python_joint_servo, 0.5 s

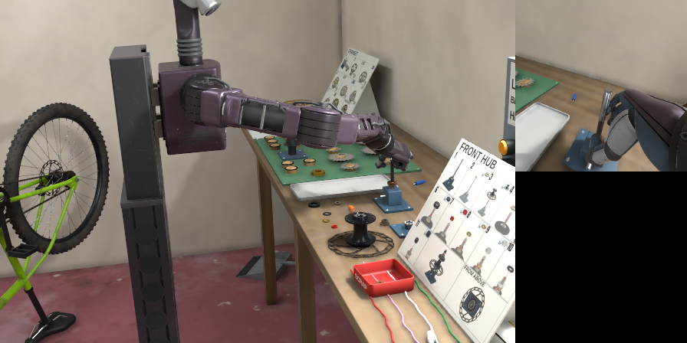R joints 83 48 -99 100 58 -33 79, 567 -82 112, 0 53 -85, 100 1 0, 23, tips 13 14 91, 13 64 91, 5 36 63, -9 33 55, -18 33 50. Torso joints 662. Base. Camera -22 -1746 673, 12 94 -30, 99 -15 -6
arm.servo_j([1.448, 0.831, -1.730, 1.745, 1.013, -0.584, 1.386])
arm.gripper.move(0.023)
arm.move_thumb(0.013, 0.014, 0.091)
arm.move_index(0.013, 0.064, 0.091)
arm.move_middle(0.005, 0.036, 0.063)
arm.move_ring(-0.009, 0.033, 0.055)
arm.move_little(-0.018, 0.033, 0.050)
torso.move(0.662)
base.move(0.000, 0.000, 0.000)

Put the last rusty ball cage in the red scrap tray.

arm.servo_j([1.324, 0.803, -1.716, 1.675, 0.894, -0.516, 1.417])
arm.move_thumb(0.013, 0.014, 0.090)
arm.move_middle(0.005, 0.037, 0.062)
arm.move_ring(-0.009, 0.034, 0.055)
arm.move_little(-0.017, 0.033, 0.050)
